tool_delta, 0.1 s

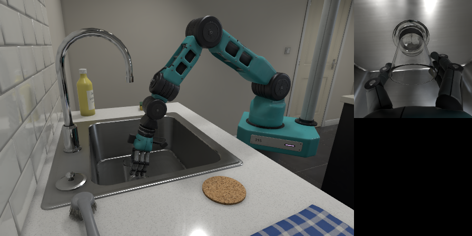R -147 414 681, -31 94 -14, 38 -1 -92, 77, tips 0 -48 122, 19 40 123, 0 44 123, -19 40 123. Camera 1226, 0 32 95, 100 -2 0

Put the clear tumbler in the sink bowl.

R500500500500500500513t500492500i500510500m500508500r500510500
